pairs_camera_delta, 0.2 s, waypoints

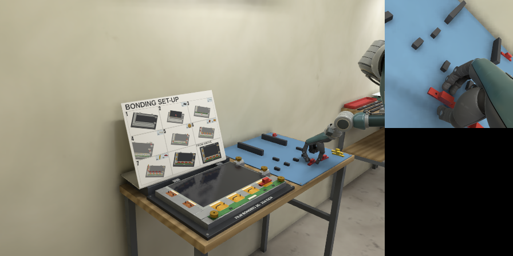R 532 141 1388, 0 96 29, -72 -20 66, 27, tips 15 26 124, 23 68 125, 6 68 125, -10 40 66, -22 40 59. Base. Camera 565, 1 -95 -30

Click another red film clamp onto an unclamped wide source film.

position x=+0 y=+0 z=+0 grip=-6 thumb thumb_x=+0 thumb_y=+4 thumb_z=+0 index index_x=+0 index_y=-4 index_z=+0 middle middle_x=+0 middle_y=-3 middle_z=+0 ring ring_x=+0 ring_y=+0 ring_z=-1 little little_x=+0 little_y=+0 little_z=+0 | base forward=+0 left=+0 turn_left=+0.0
